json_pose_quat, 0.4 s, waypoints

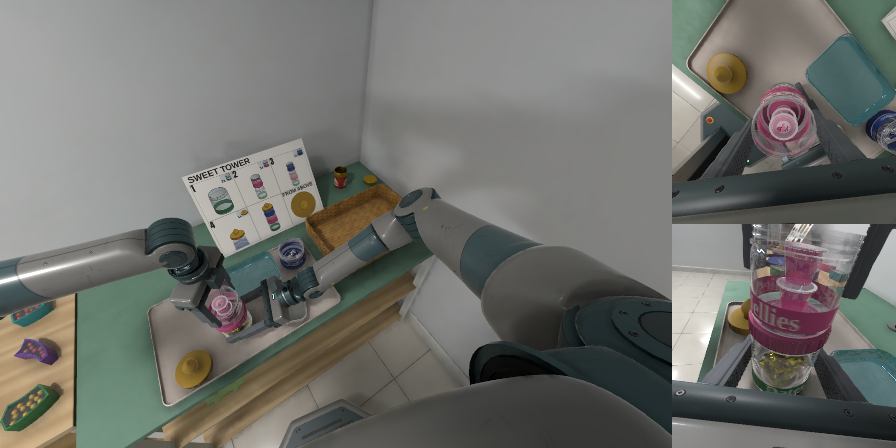R 483 150 848, 4 93 -37, 100 -5 0, 82. L 482 140 959, 0 -1 -100, 90 -44 0, 81. Camera 128 -27 1580, 61 -23 -75, -36 -93 0
{"right": {"position": [0.483, 0.150, 0.848], "rotation": [0.388, -0.600, -0.571, -0.404], "gripper": 0.082}, "left": {"position": [0.482, 0.140, 0.959], "rotation": [0.004, 0.848, 0.530, -0.003], "gripper": 0.081}}

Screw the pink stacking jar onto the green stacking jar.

{"right": {"rotation": [0.388, -0.598, -0.572, -0.405], "gripper": 0.072}, "left": {"position": [0.483, 0.141, 0.957], "rotation": [0.002, 0.992, 0.126, -0.001], "gripper": 0.071}}
